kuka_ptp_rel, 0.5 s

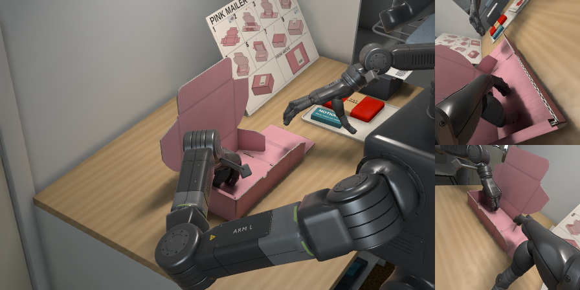R joints 49 77 -56 120 93 -42 2, 404 -228 99, -11 30 -95, 80 59 10, 96, tips 15 -36 106, 21 130 107, 4 130 108, -13 131 104, -30 123 86. L joints 60 28 -65 92 70 -60 -31, 501 20 18, 14 1 -99, -15 99 -1, 47, tips 15 -15 125, 23 -77 125, 6 -77 125, -10 -40 67, -21 -39 60. Torso joints 239. Base. Camera -302 944 1044, 54 -60 -59, -75 -67 0

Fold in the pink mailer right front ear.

R: PTP_REL {A1 0.33, A2 1.95, A3 0.63, A4 0.53, A5 1.87, A6 -3.38, A7 -7.50}
L: PTP_REL {A1 -0.85, A2 -0.32, A3 -0.25, A4 -1.17, A5 -0.27, A6 1.02, A7 -1.05}
L: SET_thumb({thumb_x 0.8, thumb_y -1.1, thumb_z -0.2})
L: SET_index({index_x 0.6, index_y -1.1, index_z 0.3})
